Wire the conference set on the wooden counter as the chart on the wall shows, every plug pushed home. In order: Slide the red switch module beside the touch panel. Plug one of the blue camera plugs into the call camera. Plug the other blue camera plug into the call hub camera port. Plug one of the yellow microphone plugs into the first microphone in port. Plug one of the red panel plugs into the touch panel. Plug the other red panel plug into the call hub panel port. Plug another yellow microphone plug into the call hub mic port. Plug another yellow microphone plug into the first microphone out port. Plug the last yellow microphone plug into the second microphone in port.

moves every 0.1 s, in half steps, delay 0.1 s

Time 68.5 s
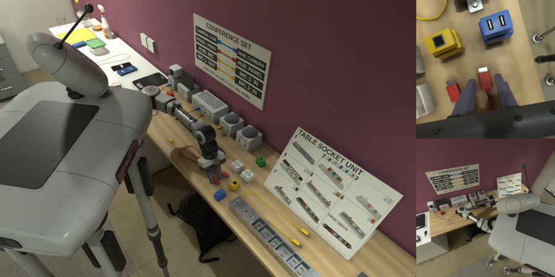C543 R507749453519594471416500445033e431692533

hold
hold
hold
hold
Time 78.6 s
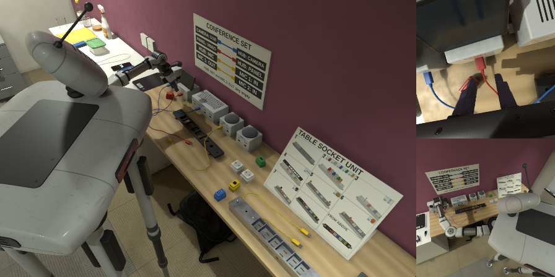C543 R452728606529594518553500415032e373687530

R528498377498550500500
R532506368498552500500e463514483
R534510366500552500500e474510488
R534510366498552500500e483516492
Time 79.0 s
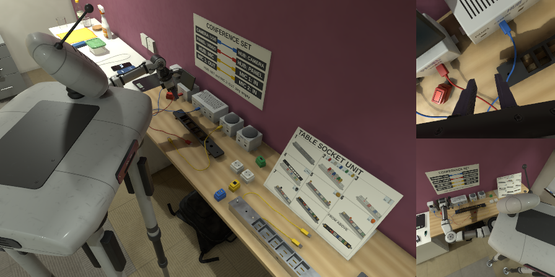C543 R456727583533594508523500403032e364690526

R534508366498552500500e491518496
R534508366498554500500e498514500
R534508366498554500500
R534510366498552500500
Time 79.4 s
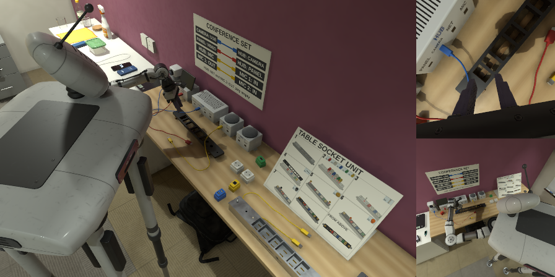C543 R463729556534594496487501401032e361693525

R535516371498552500500e520516509
R534522378498550500500e530514513
R527528397498544500500e526516512
R520534418498534500500
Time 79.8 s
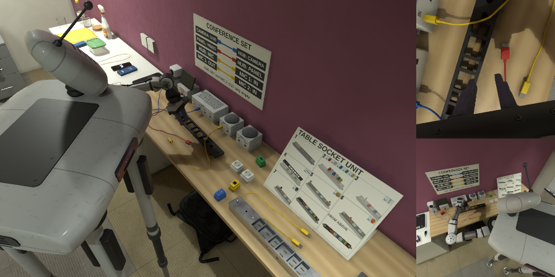C543 R470731530530594484452501412032e364696526

R515524446498520500500
R511516464500510500500
R504510483
hold
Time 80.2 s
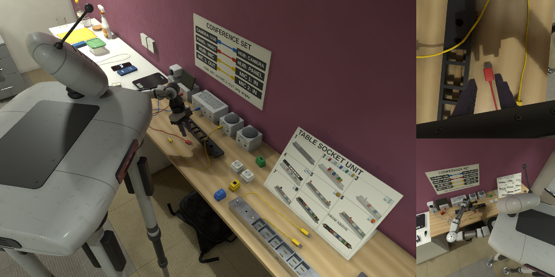C543 R473737517527594479438500421032e368699528

hold
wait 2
R500500500
R500508500
R500524498
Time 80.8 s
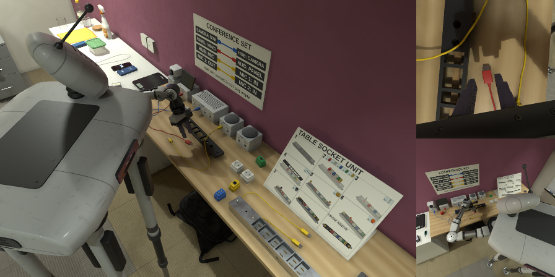C543 R473737516527594479438500421032e368700528

R500538498
R500548500
R500546500500502500500e497522495
R500538500e495514497
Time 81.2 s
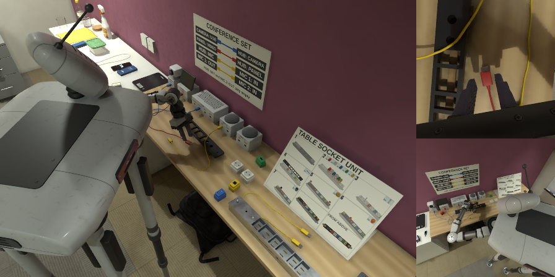C543 R474744516527594479438500421032e368704527

R500522500
hold
hold
R500500500500500500468
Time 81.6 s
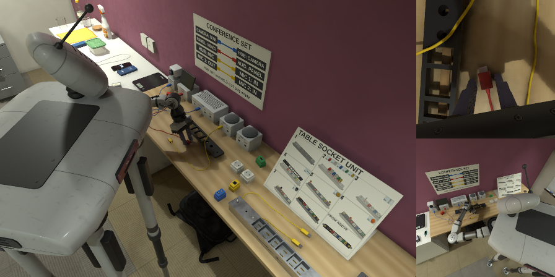C543 R474749516527594479437500422032e368706527

hold
hold
hold
hold
hold
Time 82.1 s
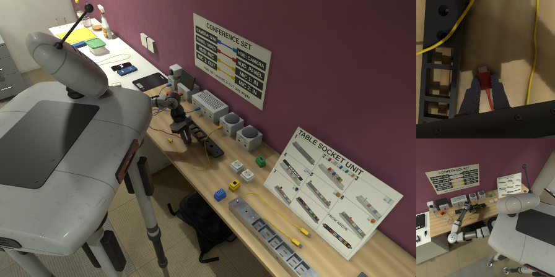C543 R474749516527594479437500422019e368706527

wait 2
R500486502
R499468504500498500500
R500442508500494500500
R498424516500488500500e501456504
R496420532500474500500e496448501
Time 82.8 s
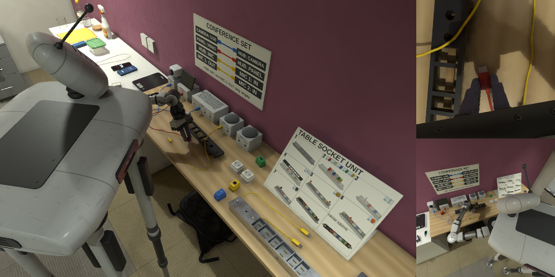C543 R473743517527594479439500421019e368703527

R494430550500460500500
R491456572500448500500
R489482588500442502500
R487500598500440502500e483482492
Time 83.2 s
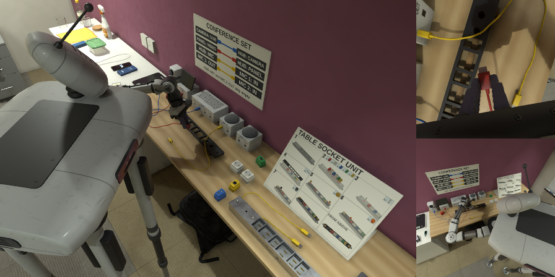C543 R472730526532594487461500408019e365694527

R487506598501440502500e487484495
R485506597502440500500e493486496
R487506598502440500500e499484498
R486508600500440500500e502482500
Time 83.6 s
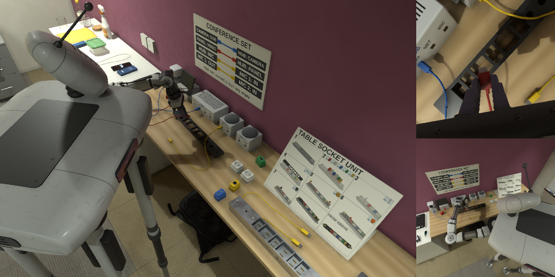C543 R469730546533594500502499400019e363691526

R487510598500440502500
R491512597500444502500
R496526592501448502500
R505538581502462500500
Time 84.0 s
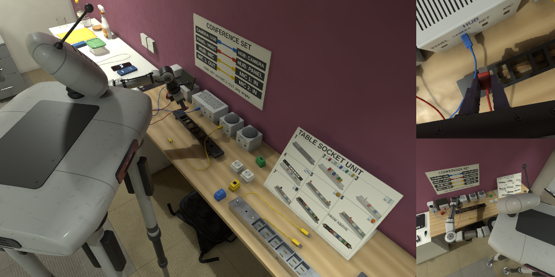C543 R467732566530595512542499409019e365689527

R509544566502476500500e530512513
R510538546500488500500
R509526529
R505514514
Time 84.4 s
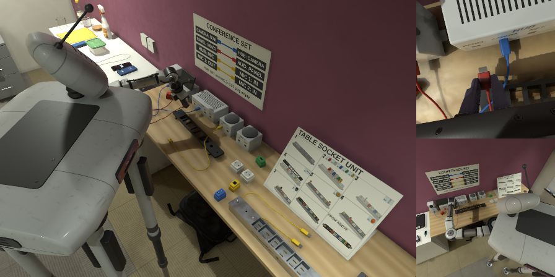C543 R468739580526595518560499420019e371691530

R503506505
hold
hold
R508502502
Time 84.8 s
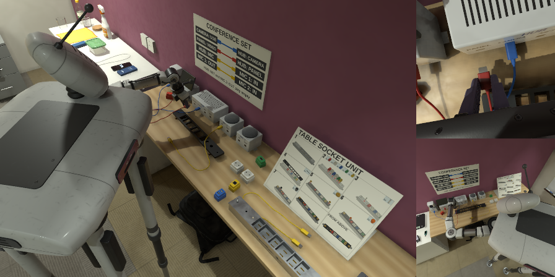C543 R468741582526595518560499420019e372692530

R513504505500500498500
R518508511
R519506513500500498500
R518504511
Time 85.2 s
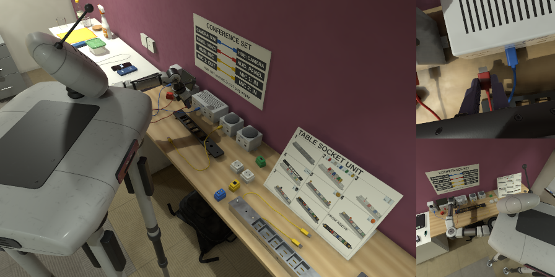C543 R471742584527595518560499420019e374693531

R516502510502500499500
R510500509
R509500506
R509500506
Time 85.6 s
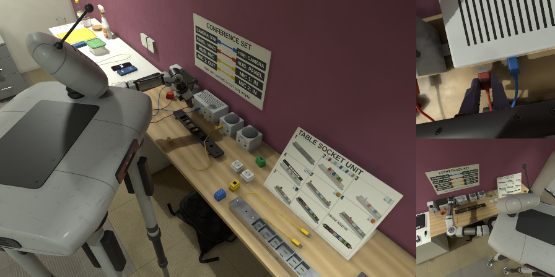C543 R474743585528594519560499420019e377694532

R511500507
R510500509
R512500509
R518500512
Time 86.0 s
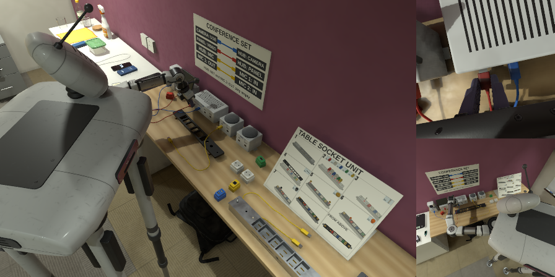C543 R475743587527594519560499420019e379694533

R519500515
R518502512
hold
R507502506
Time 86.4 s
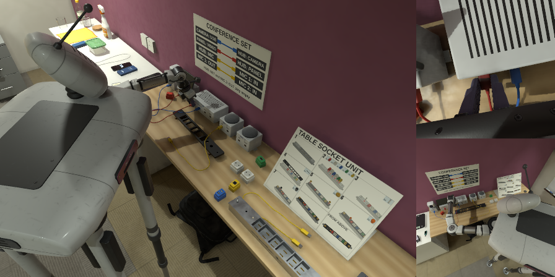C543 R477743587526595518560499420019e382694533

R503502503e490494498
R504502501e496498499
R504500501e498502500
Re500504500
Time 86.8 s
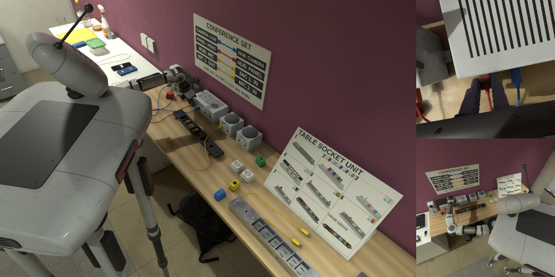C543 R477743587527594519560499420019e381693533

hold
R504500501500502498513
hold
hold
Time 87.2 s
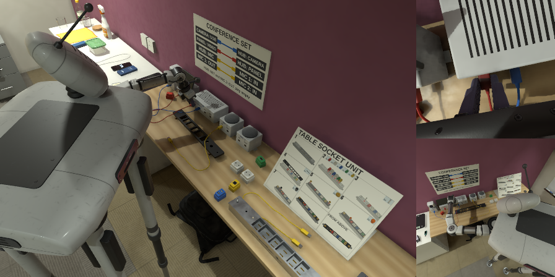C543 R477743587527594519560499420019e381693533

hold
hold
R495488497
R489474493
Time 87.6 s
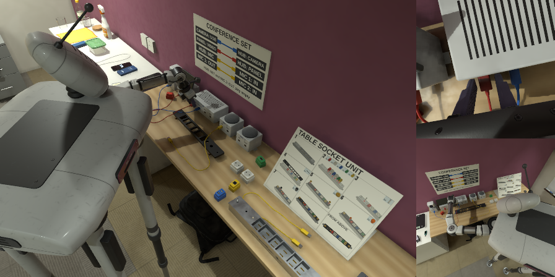C543 R477743588528594519559499419032e381693533

R481450487500498500500
R472438479500496500496e473466491
R467438467500488500500e464462487
R465450457500478500500e461464484
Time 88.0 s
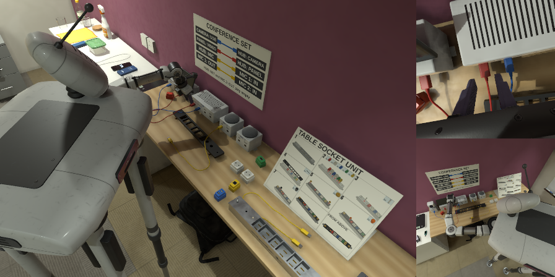C543 R473732584527594520561499421032e377689532

R468470439500464500500e459468482
R469486425500454500500e462468480
R473498415500446500500e467470482
R474504413500444500500e479476487
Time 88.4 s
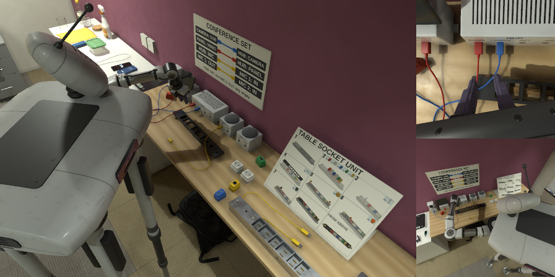C543 R466727571521594527580499440028e369682528

R474508413500444502500e488476491
R474510413498444501500e495478495
R476508414498444500500e501476496
R476508414500444500500e511474498
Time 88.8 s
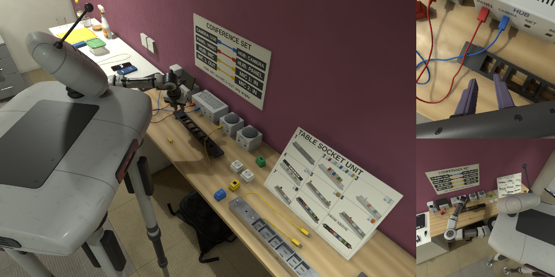C543 R461728553509594533597499475028e365677526

R476510414500444500500e518478502
R476512414500444502500e525480506
R478518414498444500500e527488509
R477524416498444500500e531490509
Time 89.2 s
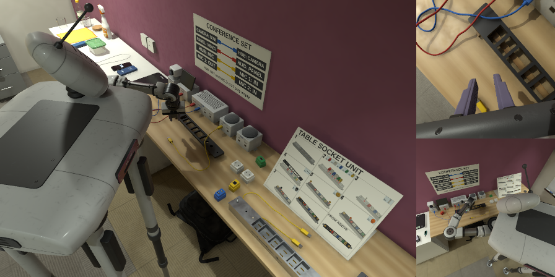C543 R456730536496594534599499515028e368673526

R480528423498454500500
R481528434500464502500
R485524451500478502500
R492518467
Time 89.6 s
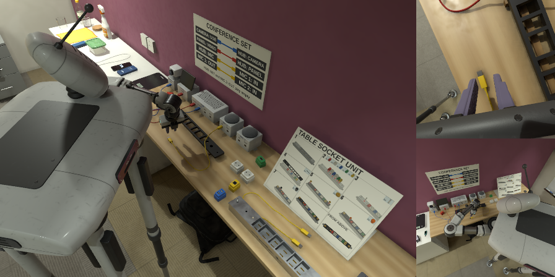C543 R452736521486594531590500543028e373672528

hold
R499504496
hold
R500500500
